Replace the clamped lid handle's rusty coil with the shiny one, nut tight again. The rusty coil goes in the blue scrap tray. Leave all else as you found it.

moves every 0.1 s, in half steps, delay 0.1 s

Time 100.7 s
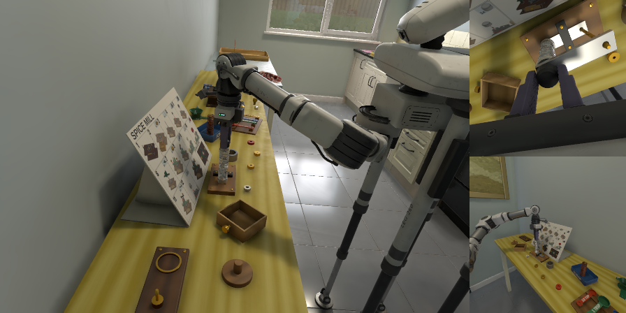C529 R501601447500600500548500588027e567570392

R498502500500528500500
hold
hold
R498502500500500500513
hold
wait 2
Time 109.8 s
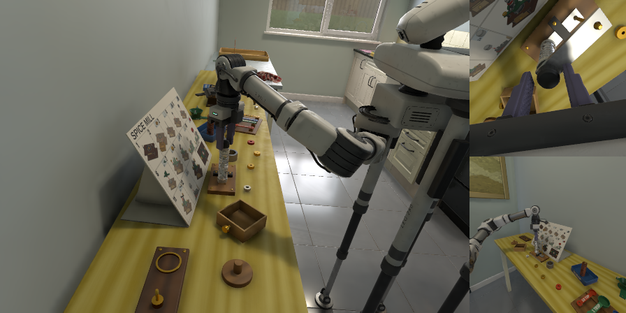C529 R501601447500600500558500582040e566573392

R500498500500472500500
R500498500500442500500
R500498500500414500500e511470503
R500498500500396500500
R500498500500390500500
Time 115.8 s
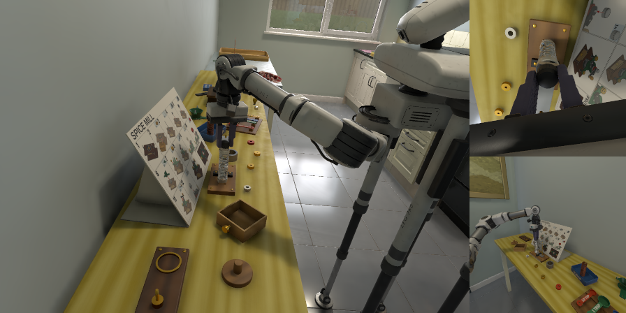C529 R501601447500600500401500487027e568568392

R500500498500612498500
R500500498500612498500e498502500
R500500498500612500500e500500500
R498500499500612500500e500500500
R498502499500612500500e500494502
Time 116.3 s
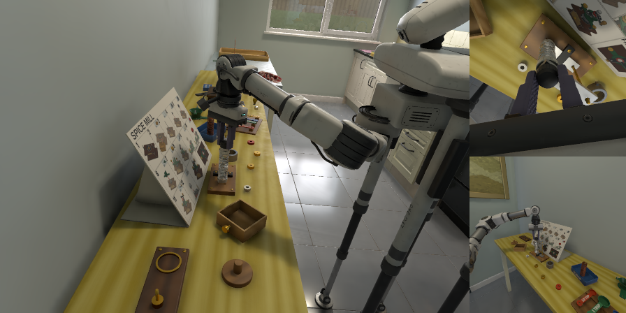C529 R501601447499600500438500579027e568568392

R498502499500612500500
R498502499500612500500e498502500
R498502499500610500500e500496502
R498500499500596500500
R498500500500574500500
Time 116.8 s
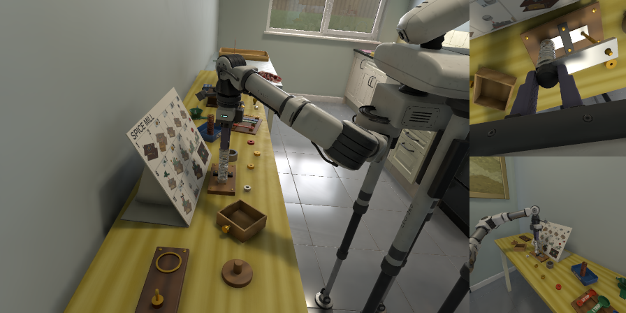C529 R501601447500600500535500594027e568569392

R498500500500542500500
R498500500500516500500
hold
hold
R498500500500498500514
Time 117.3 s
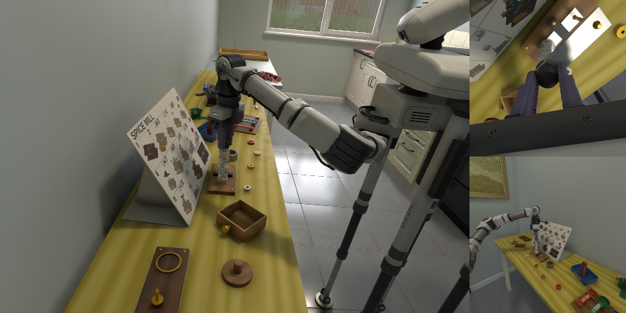C529 R501601447500600501558500581027e567571392

hold
hold
hold
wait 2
R500500500500496500500
R500500500500472500500
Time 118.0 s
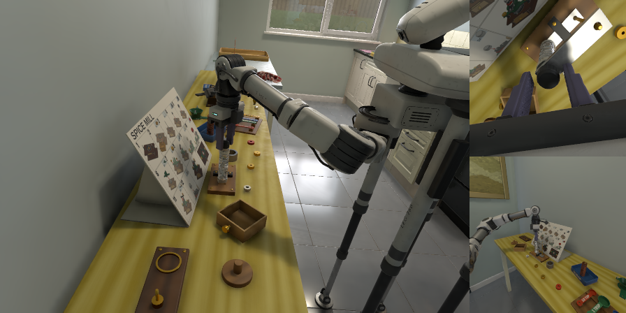C529 R501601447500600501557500582041e567571392

R500498500500442500500
R500498500500414500500
R500498500500396500500e516462504
R500498498500390500500
R500498500500388500500
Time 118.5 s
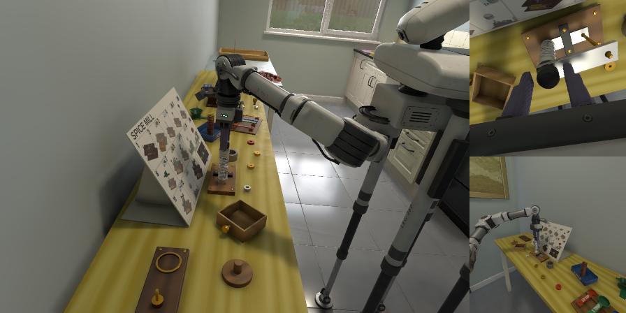C529 R501601447500600500493500600041e570563393

R500500500500388500500
R500500500500388500500e505486505
R502500500500388500500e503492503
R500500500500388500500e498506499
R500500500500388500500
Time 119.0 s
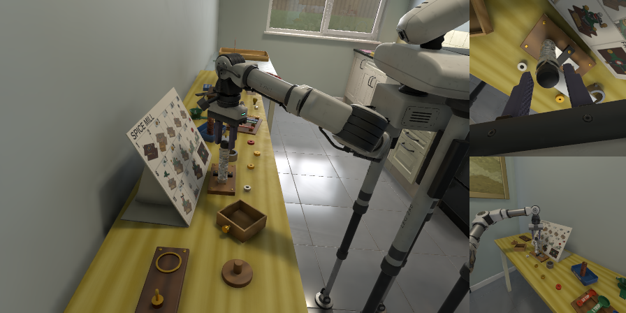C529 R501601447500600500411500545041e572559394

R500500500500388500500e498504499
R500500498500388500500
R500500500500388500500e500500500
R500500500500388500500e500500500
R500500500500388500500e498504500
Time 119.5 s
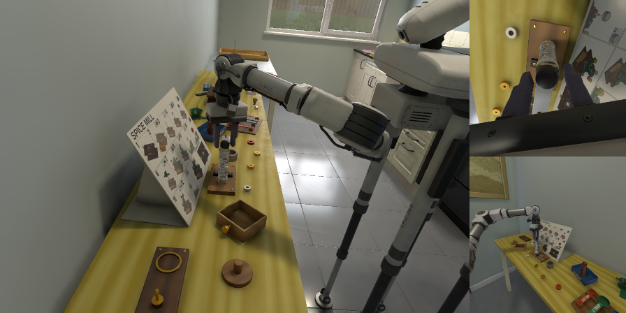C529 R501601447500600500416500446041e572559394

R500500500498388500500e502500500
R500500502500388500500e500502500
R500500500500388500500e502498500
R500500500500388500500e500502498
R500500500500388500500e500498500
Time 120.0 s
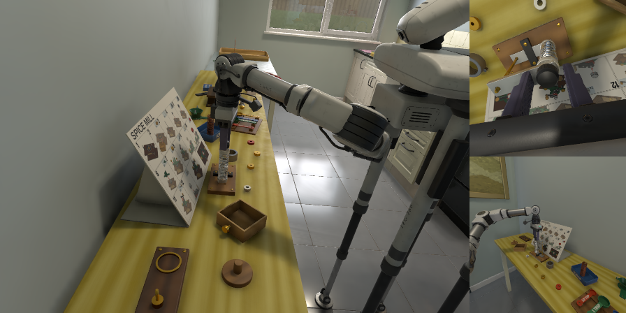C529 R501601447501600500514500401041e572559394

R500500500500388500500e500502500
R500500500498388500500e500500500
R500500500498388500500e500502498
R500500500500388500500e502498500
R500500500500388500500e500502500
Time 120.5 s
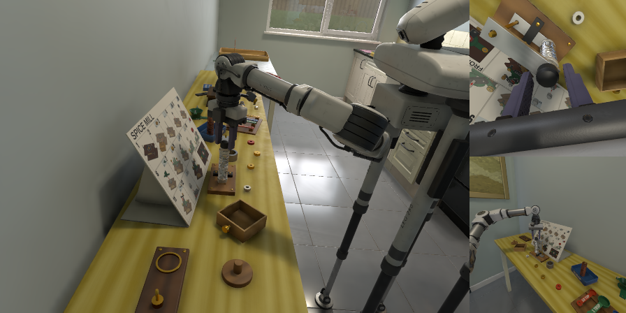C529 R501601447500600500592500462041e572559394

R500500500500388500500e500500500
R500502500500390500500
R500502500500404500500
R500502500500426500500
R500502500500458500500
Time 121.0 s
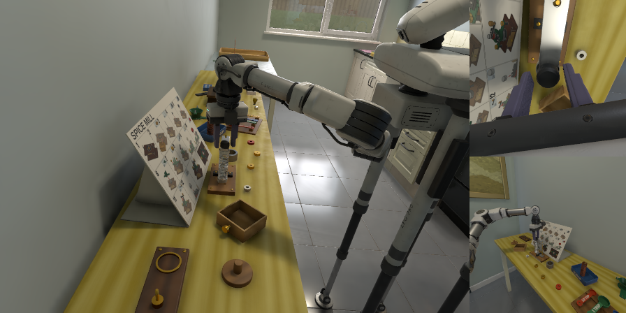C529 R501601447500600500587500549041e574554395

hold
R500500500500498500500
R500500500500500500460
hold
hold
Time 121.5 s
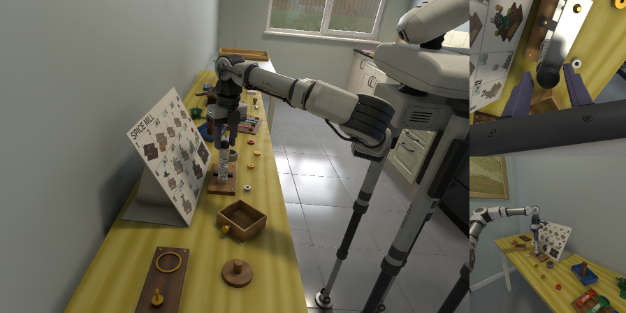C529 R501602447500600500584500555040e574554395

hold
hold
hold
R498500499500504500500
R498500500500528500500
R498500500500558500500e490526492
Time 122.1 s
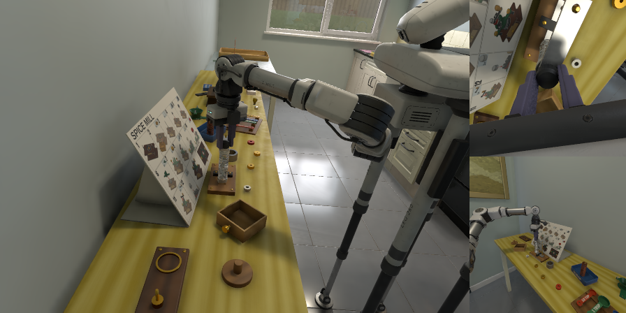C529 R501602447500600500586500552027e574554395

R498500500500586500500
R498500500500604500500
R498500500500612500500
R500500500500612500500
R500500500500612500500
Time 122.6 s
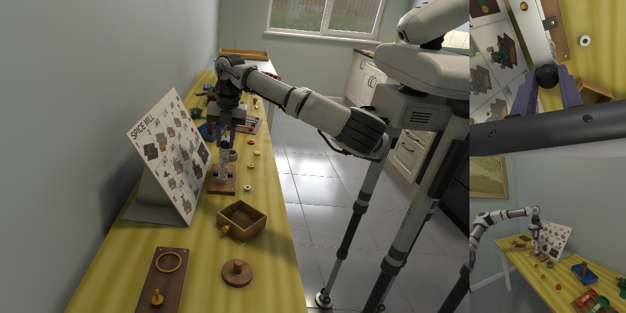C529 R501602447500600500595500469027e570563393

R500500500500614500500
R500500500500614500500e493514498
R500500500502612500500
R500500500502612500500e500500500
R500500500500612500500e500496502
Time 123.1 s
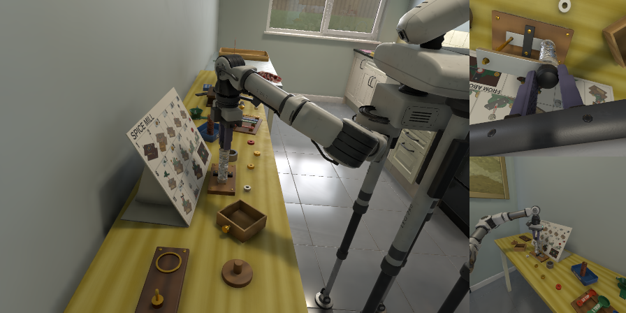C529 R501602447500600500511500401027e568568392

R500500500500612500500
R500500500500608498500e500500500
R500500500500594498500e502492501
R500500498500574498500
R500500498500544498500
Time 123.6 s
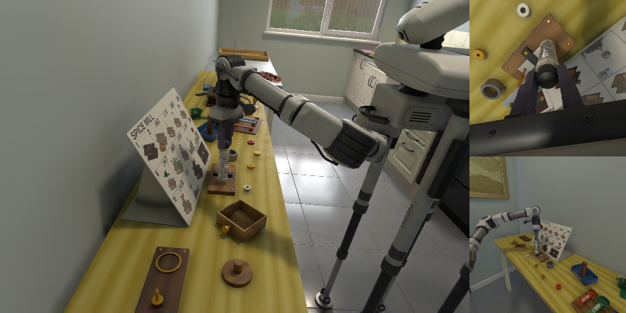C529 R501602447500600500434500425027e568568392

hold
hold
hold
R500500498500528498500e504490501
R500500498500560498500e506488500
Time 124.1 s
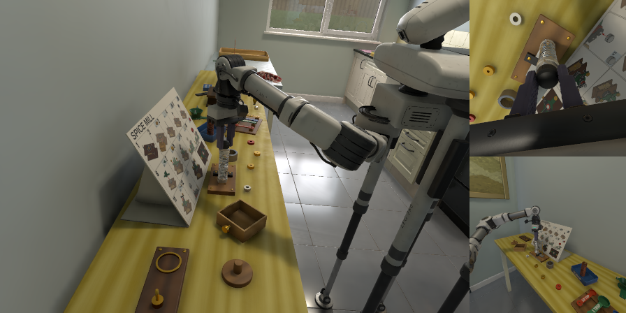C529 R501602447500600500419500441027e568568392

R500500498500586498500
R500500498500602498500e498502500
R500500498500610498500e500496502
R500500498500612498500e500500500
R500500498500612498500e500494502
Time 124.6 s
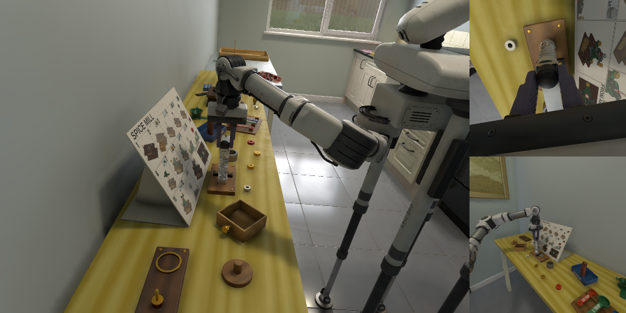C529 R501602447499600500404499528027e568568392

R500500498500612498500
R500500498500612498500e500494502
R498500499500612498500
R498500499498612500500e500494502
R498500499498610500500e502492501
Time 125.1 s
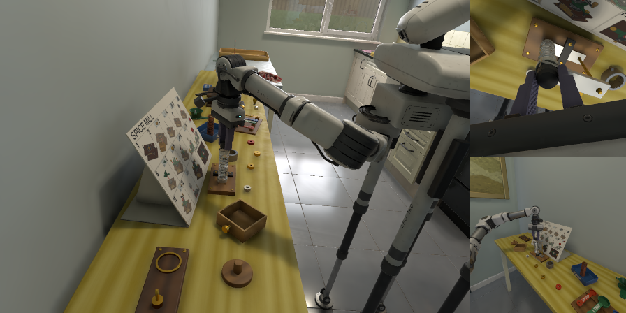C529 R501602447500600500465499594027e568568392

R498500499498596500500
R498500499498574500500
R498500500498542500500
R498500500498516500500
hold
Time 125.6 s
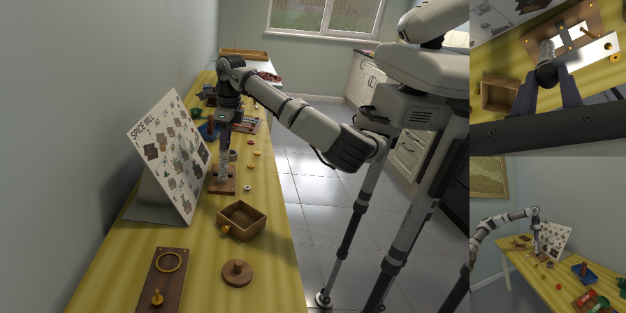C529 R501602447500600500530500595027e567570391

hold
R498500500500500500513
hold
hold
hold
R500500500498496500500
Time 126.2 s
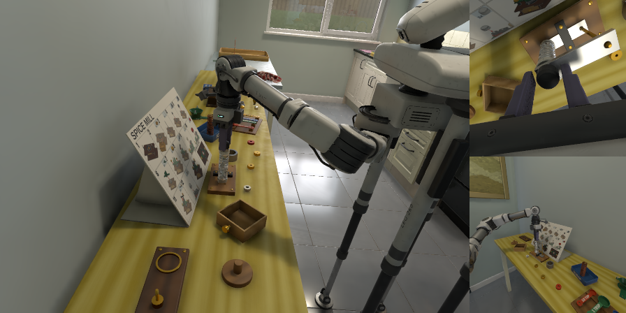C529 R501602447500600500531500595040e567570392

R500498500498474500500
R500498500500446500500
R500498500500422500500
R500498498500406500500e516466504
R500498498500400500500
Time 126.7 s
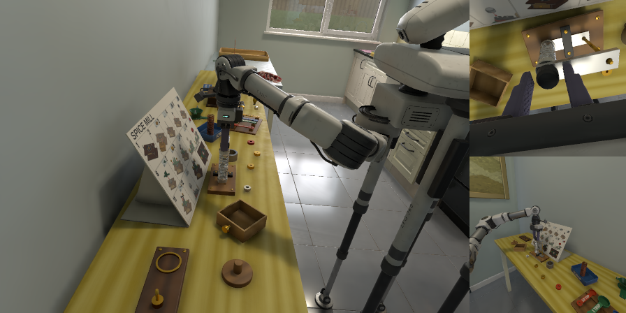C529 R501602447500600499487501599040e569565392

R500498500500398500500
R500500500500396502500
R500500500500396502500e509482504
R502500500500398500500e502494501
R500502500500400500500e498504499
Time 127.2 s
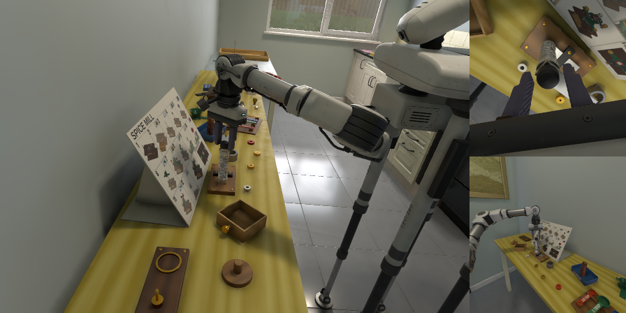C529 R501601447500600500412500547040e572559394

R500502500500414500500e494508500
R500502500500432500500
R500502500500460500500
hold
hold
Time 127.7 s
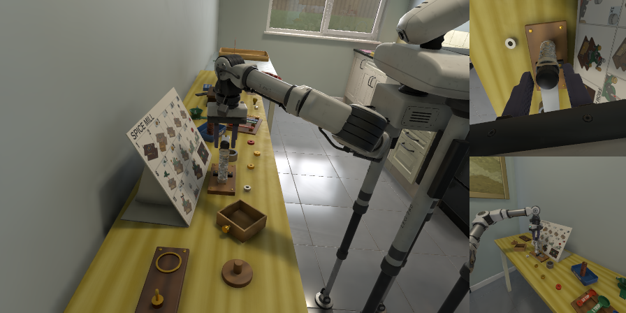C529 R501602447500600499401500488040e572559394

R500500500500502500460
hold
hold
hold
R500500500500504500500
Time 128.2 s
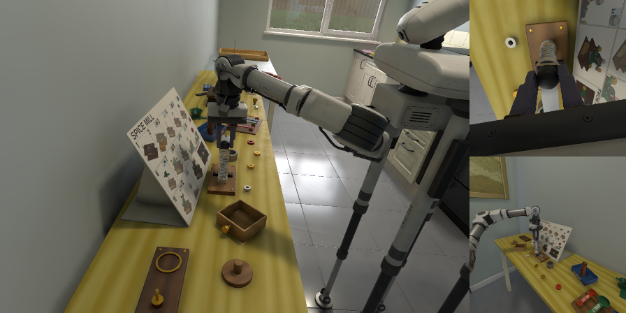C529 R501602447500600499401500489027e572559394

R500500500500526500500
R500500500500554500500
R500500500500580500500
R500500500500596500500
R500500500500604500500
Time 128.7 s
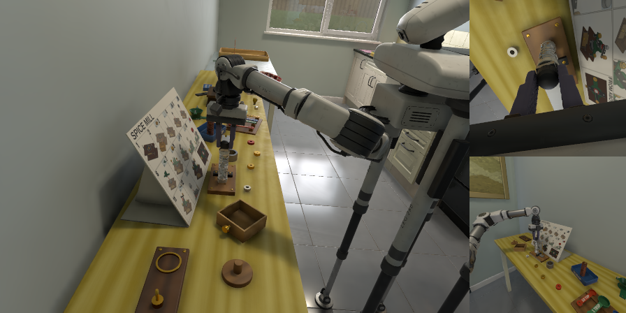C529 R501602447500600499405500530027e570564392

R500500502500610498500
R500500502500610498500e492514500
R500500500500606498500e500500500
R500500500500608498500
R500500500500606498500e504496499
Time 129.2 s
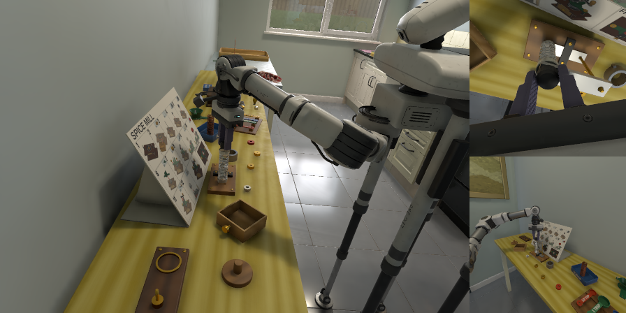C529 R501602447499600500479500598028e568569392

R500500500500592500500
R502500500500574500500e498502500
R502500500500544500500
hold
hold
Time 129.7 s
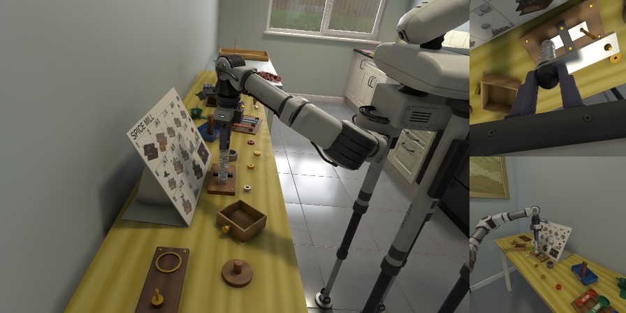C529 R501602447499600500529500596027e568568392

hold
R500500500500538500500
R500500500500566500500
R500500500500552500500
R500500500500522500500
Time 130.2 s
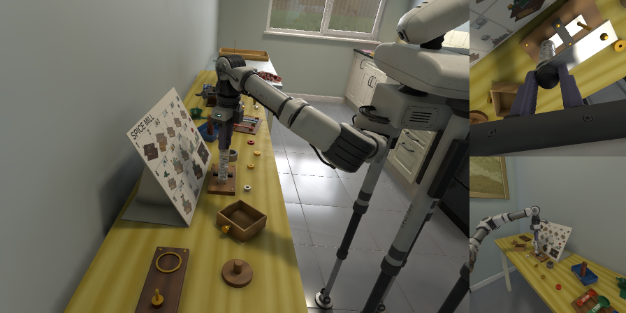C529 R501602447500600500555500583028e567571392

hold
hold
R500500500500504500533
hold
hold
hold
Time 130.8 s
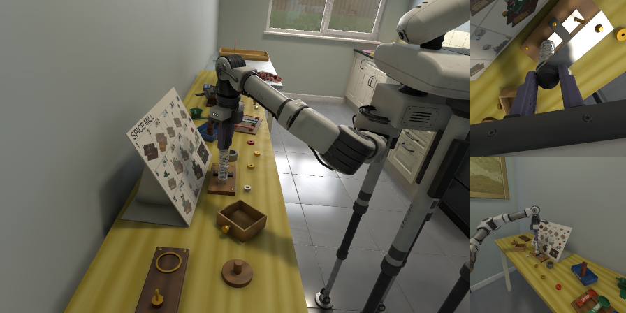C529 R501602447500600500557500582043e567571392

hold
hold
R500490500500498500500
R500474500500494500500
R500450500500490500500
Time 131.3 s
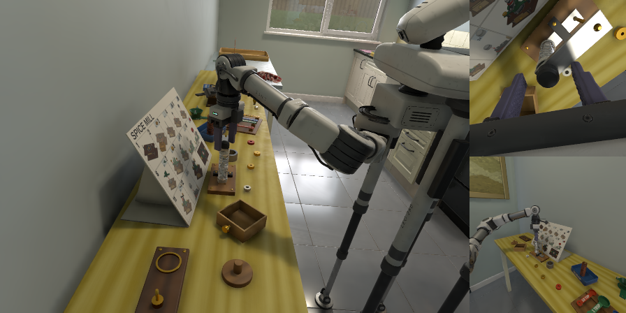C529 R501599447500600500556500583060e567570392

R500428500500486500500
R500416500500484500500
R500412500500484500500
R500424500500484500500
R500444500498488500500
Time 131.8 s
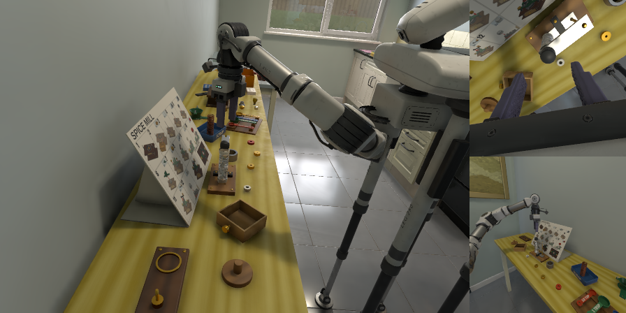C529 R501578447500600501544500590060e567559398

R498468500
R500488500500498500500
R500498500
hold
hold
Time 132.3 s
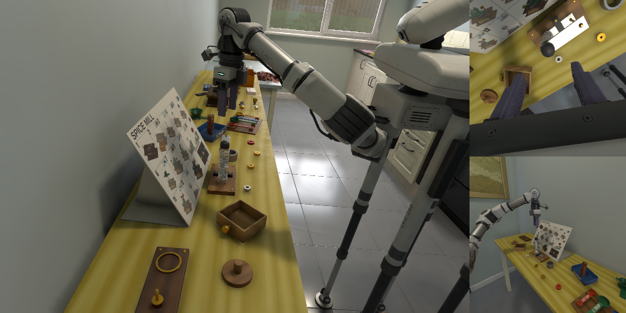C529 R501574447499600500541500591060e566556399

hold
hold
hold
hold
hold
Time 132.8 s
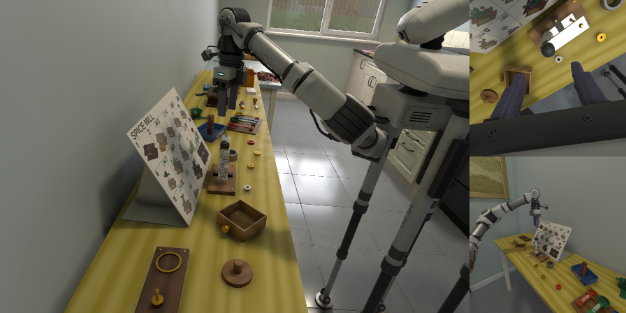C529 R501574447499600500542500591060e566556399

hold
hold
hold
hold
hold
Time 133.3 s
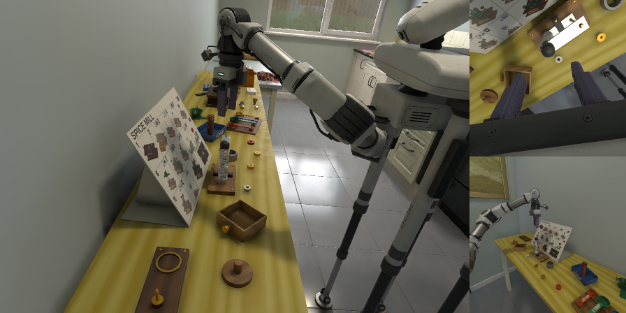C529 R501574447499600500542500591060e566556399

done
